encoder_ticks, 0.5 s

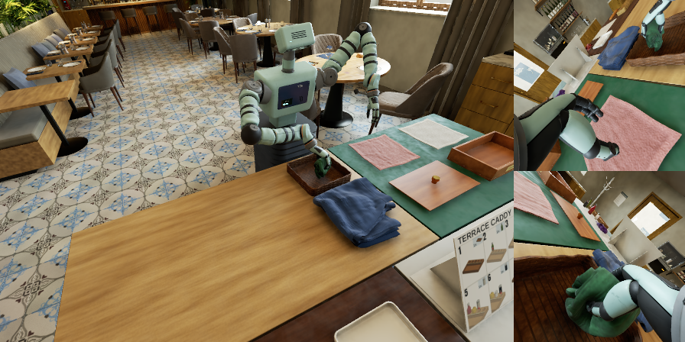R joints 76 42 -89 123 43 -85 116, 437 -17 68, 17 7 -98, 91 37 18, 12, tips 14 28 104, 18 52 105, 3 53 105. L joints 28 136 -50 143 72 -10 46, 325 361 181, 0 0 -100, -96 29 0, 48, tips 12 -9 105, 18 -70 105, 4 -70 105. Torso joints 244. Base. Camera 1239 -691 853, -73 29 -62, 41 91 -6
2912,2530,1037,3444,2534,1080,3368,12,14,28,104,18,52,105,3,53,105,2363,3597,1480,3678,2866,1931,2572,48,12,-9,105,18,-70,105,4,-70,105,244,0,0,2048

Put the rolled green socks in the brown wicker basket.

2928,2528,1019,3435,2623,1100,3346,0,15,44,99,17,41,101,3,47,103,2356,3606,1486,3679,2874,1940,2564,49,12,-9,105,18,-70,105,4,-69,105,242,0,0,2048
